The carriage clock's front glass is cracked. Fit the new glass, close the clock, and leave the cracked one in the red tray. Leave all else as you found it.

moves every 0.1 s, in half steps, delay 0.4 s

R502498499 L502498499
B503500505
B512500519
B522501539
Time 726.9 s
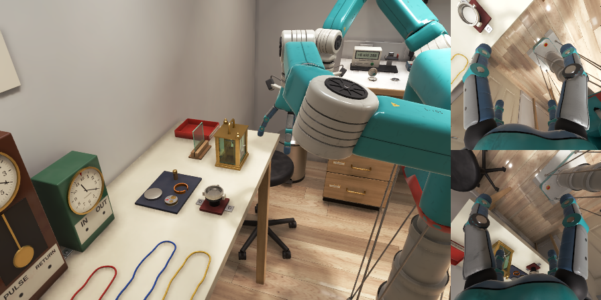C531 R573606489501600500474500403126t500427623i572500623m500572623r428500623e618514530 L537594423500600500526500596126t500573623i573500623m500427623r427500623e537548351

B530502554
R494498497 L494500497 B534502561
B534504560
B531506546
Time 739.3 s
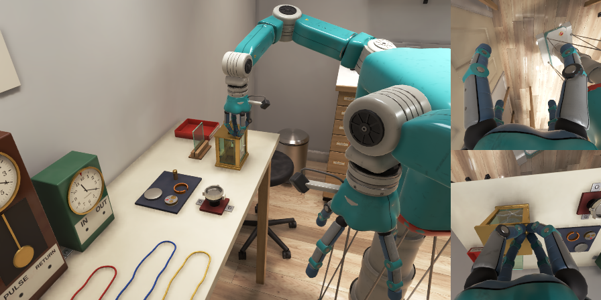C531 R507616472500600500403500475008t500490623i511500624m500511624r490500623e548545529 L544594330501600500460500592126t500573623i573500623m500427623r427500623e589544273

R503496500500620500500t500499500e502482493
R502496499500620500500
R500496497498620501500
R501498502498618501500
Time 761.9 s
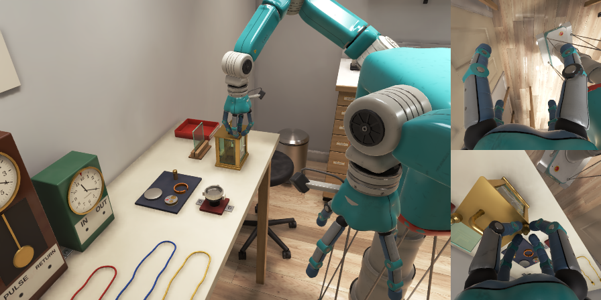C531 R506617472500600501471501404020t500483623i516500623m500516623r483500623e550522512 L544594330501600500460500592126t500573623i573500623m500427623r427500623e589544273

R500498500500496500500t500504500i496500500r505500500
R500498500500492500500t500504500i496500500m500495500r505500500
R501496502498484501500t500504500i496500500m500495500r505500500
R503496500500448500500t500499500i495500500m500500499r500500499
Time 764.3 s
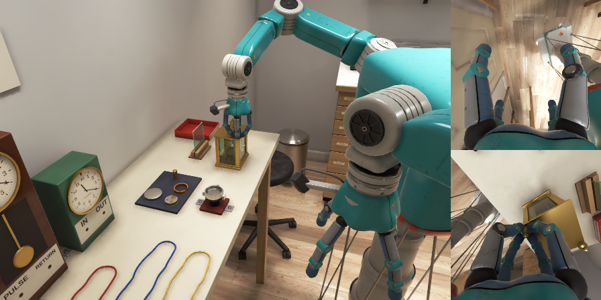C531 R506619472500600500501500600011t500487623i512500622m500511622r488500623e548539526 L544594330501600500460500592126t500573623i573500623m500427623r427500623e589544273

R503498500500388500500t500509495i486500492m499486492r514500492
R503496500501388502500t500510495i485500491m499485492r516500491
R501498502500388500500
R501498502500388500500
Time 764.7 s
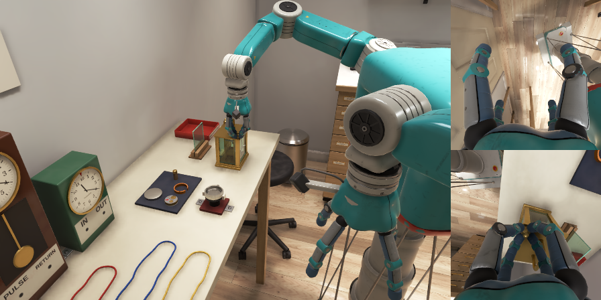C531 R506619472500600500426500568011t500487622i512500623m500512623r488500623e548542527 L544594330501600500460500592126t500573623i573500623m500427623r427500623e589544273

R503496500500396500500e500506503
R504494502500434500500
R503492500
hold
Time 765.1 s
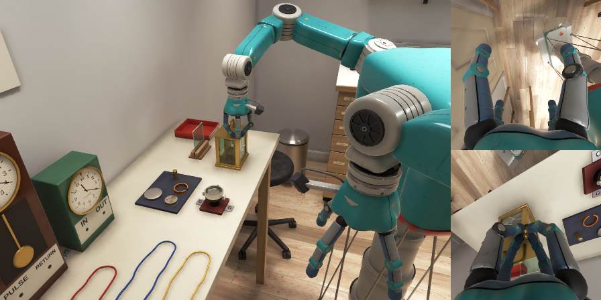C531 R506618472500600500400500490011t500488622i512500622m500512623r488500623e548544528 L544594330501600500460500592126t500573623i573500623m500427623r427500623e589544273

R503496500501500502500t500508496i487500493m500486492r514500492
Rt500507496i488500494m500487493r513500493
Rt500507497i489500495m500488494r512500494
R501492502t500508496i487500493m500486492r515500492
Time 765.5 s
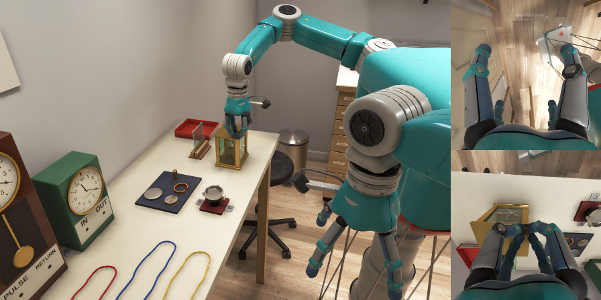C531 R506618472500600500412500453011t500488622i512500622m500512623r488500623e548545529 L544594330501600500460500592126t500573623i573500623m500427623r427500623e589544273

R503476500t500510495i485500492m500484491r516500491
R499464496500508500500
R490476480500538500500t500507497i490500495m500490495r511500494
R481500466499570498500
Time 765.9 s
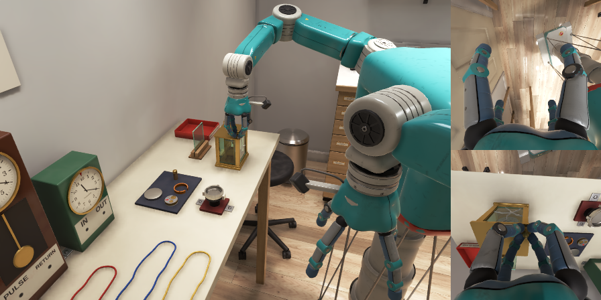C531 R506618472499600500412500452011t500488622i512500623m500512623r488500623e548545529 L544594330501600500460500592126t500573623i573500623m500427623r427500623e589544273

R476522460499592498500
R475532461500604500500t500508496i489500494m500489494r513500493e472506454
R477536464501608502500t500509495i488500493m500487493r514500492e474504454
R481538466500610503500t500510494i486500492m500486492r516500491e476512460
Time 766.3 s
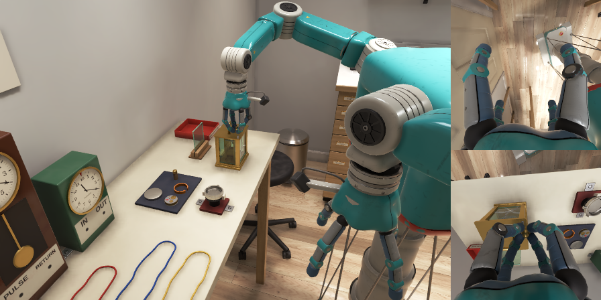C531 R506613470499600500407500464011t500488623i512500622m500512623r488500623e547543527 L545594331500600500460500592126t500573623i573500623m500427623r427500623e589544273

R484544469498610501500m500485492e479516463
R485548474498610501500e480520465
R487548477498610501500i486500492e482516464
R490550480498608501500m499485491
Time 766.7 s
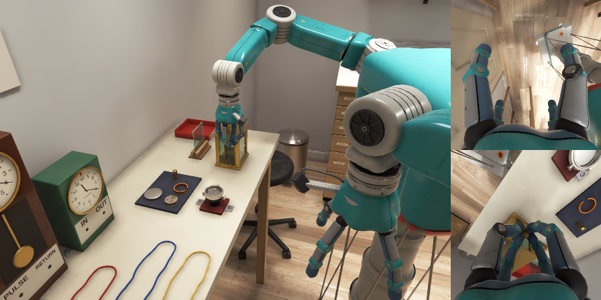C531 R500621461500600501411500546011t500488623i512500622m500512623r488500623e541544518 L544594330501600500460500592126t500573623i573500623m500427623r427500623e589544273

R492550483500608500500
R493554488500608500500
R495554491498604501500
R498552494498594501500
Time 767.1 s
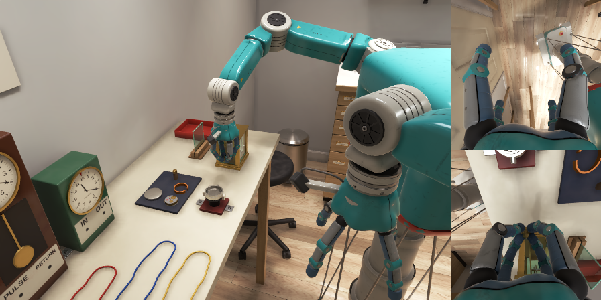C531 R497631456500600500464500593011t500488622i512500622m500512623r488500623e537548509 L544594330501600500460500592126t500573623i573500623m500427623r427500623e589544273

R500540497500558500500
R500526500501522502500t500508496i488500494m499488494r514500493
R501512502t500507497i491500495m499490495r512500494
Rm499490495
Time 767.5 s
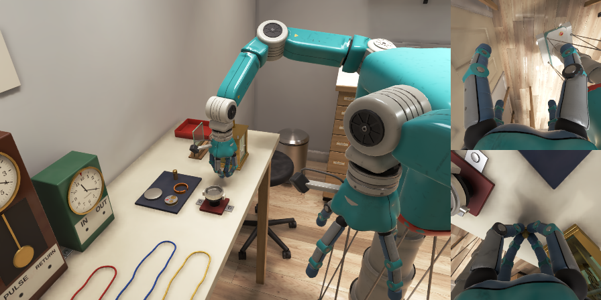C531 R495644453500600500549500587010t500488622i512500622m500511622r488500623e534553503 L544594330501600500460500592126t500573623i573500623m500427623r427500623e589544273

Rt500507496i489500494m499489494
Ri490500495m499490495r511500494
Rt500505497i492500496m499492496r509500496
Rt500502500i497500499m500497499r503500499
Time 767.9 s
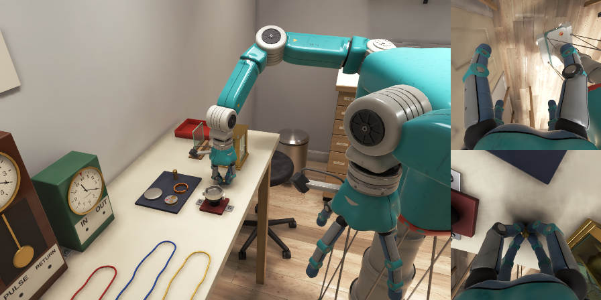C531 R494649453500600501564500577011t500487623i512500622m500512623r488500623e533557501 L544594330501600500460500592126t500573623i573500623m500427623r427500623e589544273

Rt500499500i501500500m500501500r499500500
Rt500498500i502500500m500502500r498500500
Rt500497500i503500500m500503500r497500500
hold
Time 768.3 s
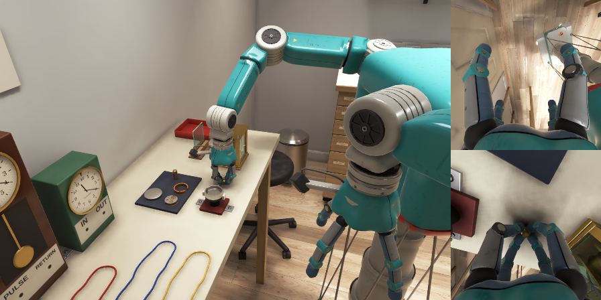C531 R494649453500600501564500577011t500487622i512500622m500512623r488500623e533557501 L544594330501600500460500592126t500573623i573500623m500427623r427500623e589544273

Rm500502500r497500500
Rt500499500i500500499
R503494500500502500500
R502472499500504500500
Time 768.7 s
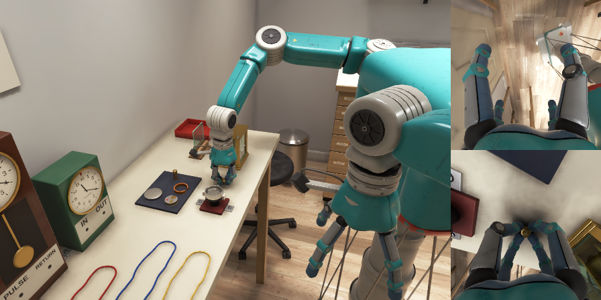C531 R494649453500600501564500577016t500485623i515500623m500514623r486500623e533557501 L544594330501600500460500592126t500573623i573500623m500427623r427500623e589544273

R500446500500514500500i500500501m500501500r499500500
R502426503500550500500i501500501m500501500e511448507
R503416508498586501500m500501500e515434506
R503412513498604501500t500499500i501500500e519432508
R502414519499608498500m500501500e523436510
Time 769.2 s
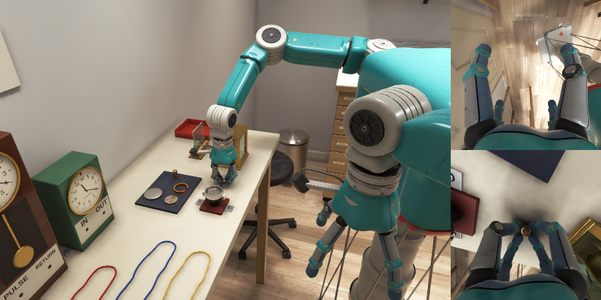C531 R495647452500600501565500576019t500484623i515500622m500516623r484500623e533556501 L544594331501600500460500592126t500573623i573500623m500427623r427500623e589544273

R502416526499608498500
R503420536500608500500
R504428548500610500500
R506438559499610498500
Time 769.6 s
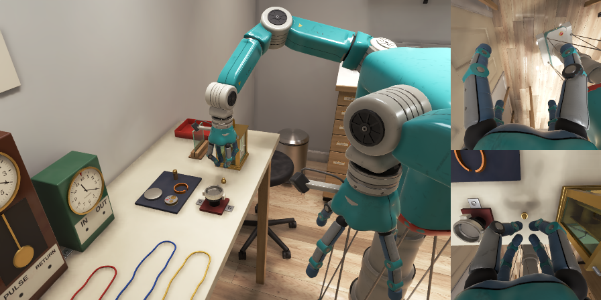C531 R495631454499600500595501531020t500483623i516500623m500516623r483500623e536543503 L544594330501600500460500592126t500573623i573500623m500427623r427500623e589544273

R506450569499608498500
R506462576500608500500e536464530
R506474582500608500500e534480540
R505486585500608500500e529504556
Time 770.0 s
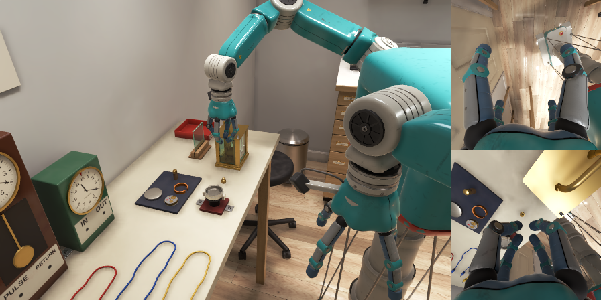C531 R495614462500600500588501452021t500483623i517500623m500517623r483500623e543530508 L544594330501600500460500592126t500573623i573500623m500427623r427500623e589544273

R506498586499610498500e526510553
R504506583499604498500
R503510569500582500500
R503510553501554502500
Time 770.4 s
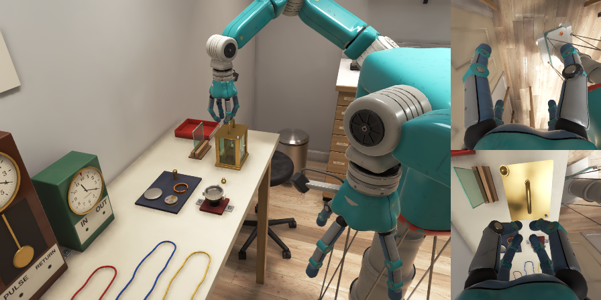C531 R496606478500600500525500403021t500483623i517500623m500517623r483500623e551523516 L544594330501600500460500592126t500573623i573500623m500427623r427500623e589544273

R505506532500528500500
hold
hold
hold
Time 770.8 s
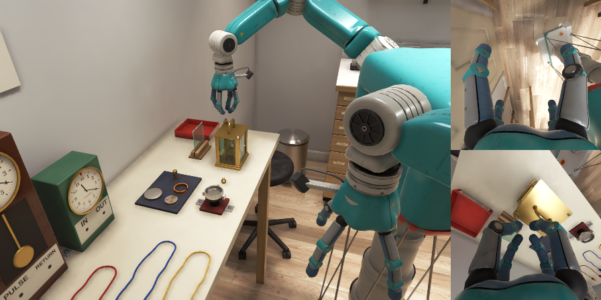C531 R496606494500600500458500409021t500483623i517500623m500517623r483500623e556524525 L544594331501600500460500592126t500573623i573500623m500427623r427500623e589544273

hold
R500516500500504500500
R500534500500508500500
R502538499502506499500
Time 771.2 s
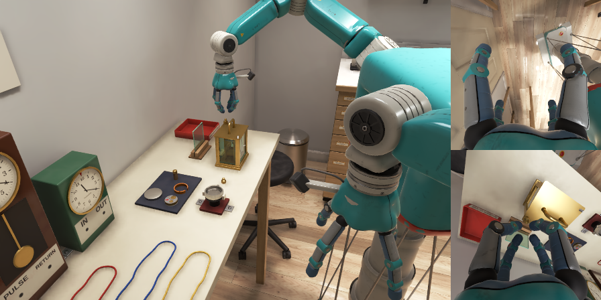C531 R497608499500600499442500418021t500483623i517500623m500517623r483500623e557524527 L544594331501600500460500592126t500573623i573500623m500427623r427500623e589544273

R500532497501504502500
R502524499
R503514500
R501506502
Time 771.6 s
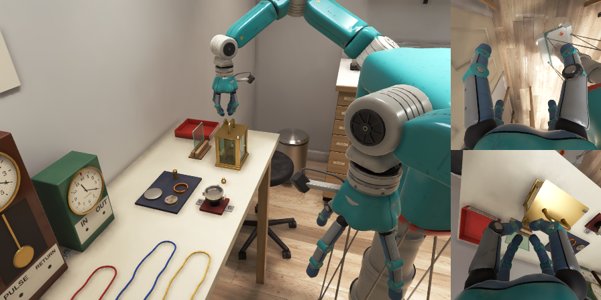C531 R497612499500600500440500420021t500483623i517500623m500517623r483500623e556526526 L545594330501600500460500592126t500573623i573500623m500427623r427500623e589544273

hold
hold
hold
Rt500504500i496500500m500496500r504500500
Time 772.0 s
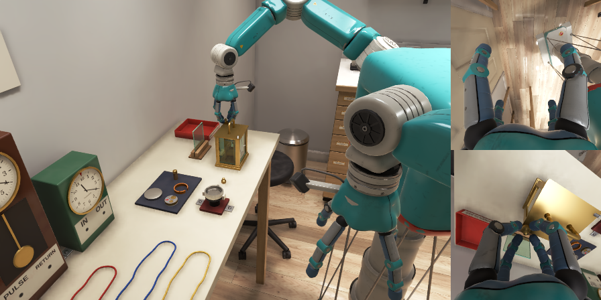C531 R497618499500600500438500421021t500483623i517500623m500517623r483500623e554528526 L544594330501600500460500592126t500573623i573500623m500427623r427500623e589544273

R503496500500498500500
R502496499500496500500t500504500i496500500m500496500r504500500
R502498499500496500500t500504500i495500500m500495500r505500500
R501498502500492500500t500504500m500495500
R501498502500482500500t500504500i495500500m500497500r501500500
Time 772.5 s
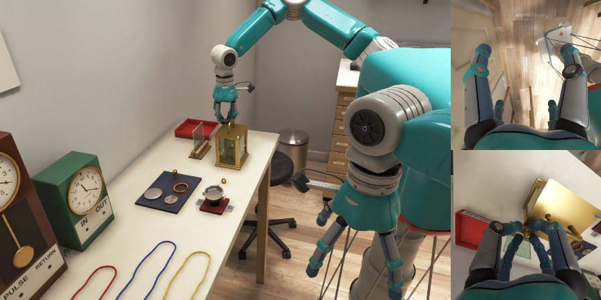C531 R497618499500600500439500421018t500484623i516500623m500516623r485500623e554528526 L544594330501600500460500592126t500573623i573500623m500427623r427500623e589544273

R503498500502446499500t500503498i494500497m500494497r506500497e502520519
R503500500502408499500t500504497i491500495m500491495r509500495
R501500502500388500500i493500495
R501500502500384500500t500506497i491500495m500490495r511500495
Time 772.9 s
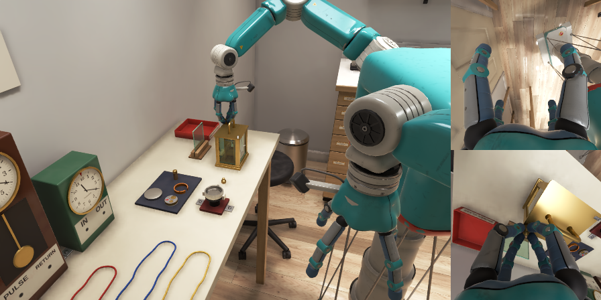C531 R497618499500600500442500419011t500488623i512500623m500512624r488500623e554528526 L544594330501600500460500592126t500573623i573500623m500427623r427500623e589544273

R501500502500384500500i491500495m500489494r511500494
R501500502502386499500t500507497i489500495m500489494r513500494
R501500502503386500500t500508496i488500494m500488493r513500493
R504500502500384500500t500509496i487500493m500486493r515500492
